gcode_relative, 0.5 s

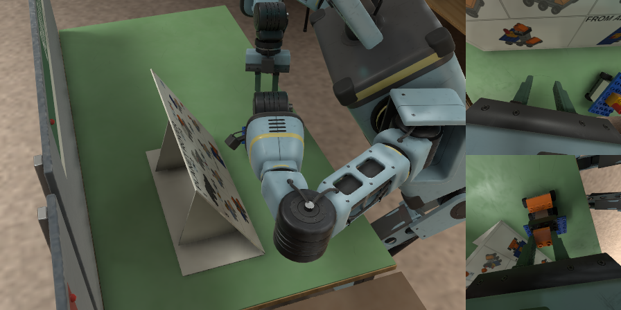R 335 -83 149, 3 27 -96, -99 12 0, 30. L 356 157 92, -1 -1 -100, -1 -100 1, 41. Base. Camera 495 1019 981, -5 -73 -69, -100 6 1

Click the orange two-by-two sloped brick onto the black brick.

T1 G91 G1 X-1.9 Y0.9 Z-6.9 A0.1 B0.0 C0.4 S0.7
